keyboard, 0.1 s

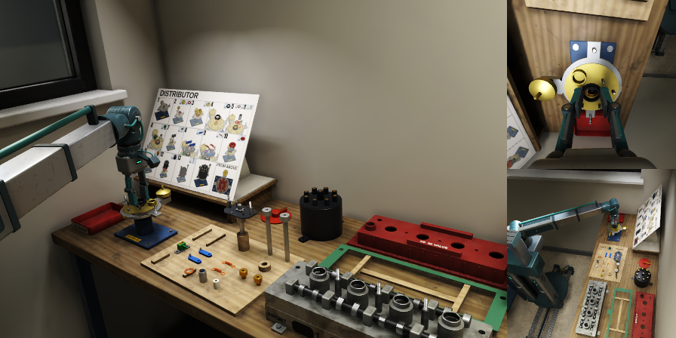R -365 467 1121, 0 100 0, -56 0 -83, 30. Base. Camera 587, -3 34 94, 100 8 0

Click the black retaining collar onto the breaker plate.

> f1 x9
